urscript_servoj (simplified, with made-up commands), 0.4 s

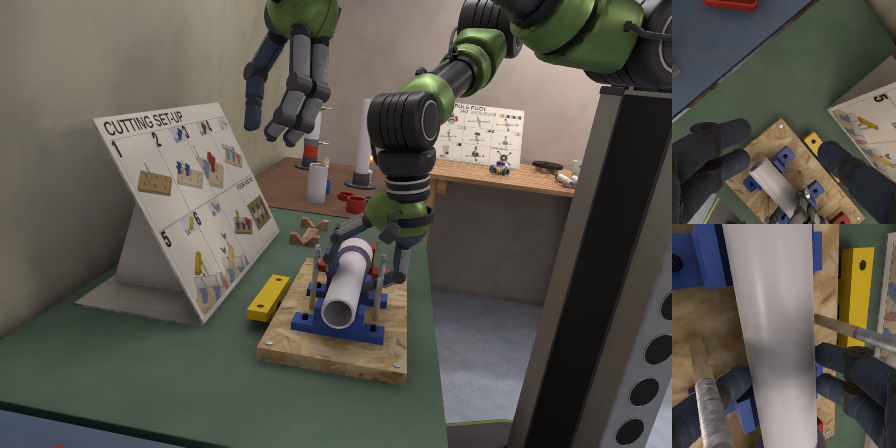R joints -44 25 45 10 -78 65, 478 102 853, 42 -23 -88, 82 -32 47, 41, tips 0 -30 145, 12 28 147, -12 28 147. L joints 5 15 97 35 -84 109, 624 214 1078, 23 6 -97, 41 -91 4, 45, tips 0 32 146, 12 -30 147, -12 -30 147. Torso joints 816. Base. Camera 675 716 1135, -25 -92 -31, -97 23 11
right: servoj([-0.7711, 0.4426, 0.7803, 0.1686, -1.3588, 1.1299])
right: rq_move(172)
right: set_thumb([0.000, -0.030, 0.145])
right: set_index([0.012, 0.028, 0.147])
right: set_middle([-0.012, 0.028, 0.147])
left: servoj([0.0907, 0.2539, 1.6863, 0.6167, -1.4699, 1.9024])
left: rq_move(164)
left: set_thumb([0.000, 0.032, 0.146])
left: set_index([0.012, -0.030, 0.147])
left: set_middle([-0.012, -0.030, 0.147])
set_torso([0.816])
set_base([0.000, 0.000, 0.0000])

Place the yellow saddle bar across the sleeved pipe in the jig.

right: servoj([-0.7758, 0.3532, 1.0140, 0.1756, -1.5061, 1.1586])
right: rq_move(158)
right: set_thumb([0.000, -0.032, 0.145])
right: set_index([0.012, 0.032, 0.147])
right: set_middle([-0.012, 0.032, 0.147])
left: servoj([0.0783, 0.2435, 1.6806, 0.6027, -1.4390, 1.9273])
left: rq_move(163)
left: set_index([0.012, -0.031, 0.147])
left: set_middle([-0.012, -0.031, 0.147])
set_base([0.000, 0.000, -0.0003])
